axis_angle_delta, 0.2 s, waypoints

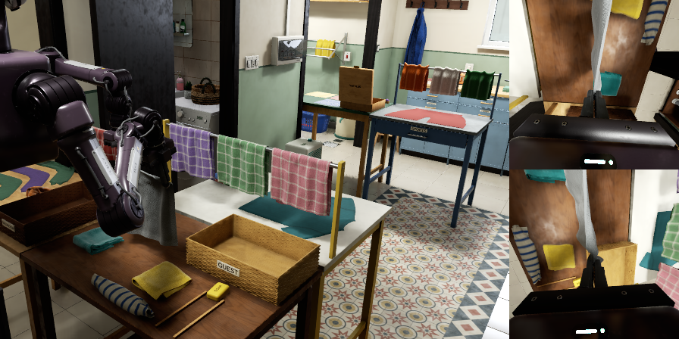R 435 -166 310, 27 0 -96, 96 1 27, 2. L 438 48 309, 0 0 -100, -100 -1 0, 3. Base. Camera -465 -1200 839, 75 57 -34, 61 -79 3

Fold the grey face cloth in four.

right position: 0.0 0.0 0.0; rotation: -0.08 1.00 -0.02 0.7; gripper: 0.3
left position: 0.0 0.0 0.0; rotation: 0.26 0.56 0.78 0.1; gripper: 0.3
base: 0.0 0.0 0.0
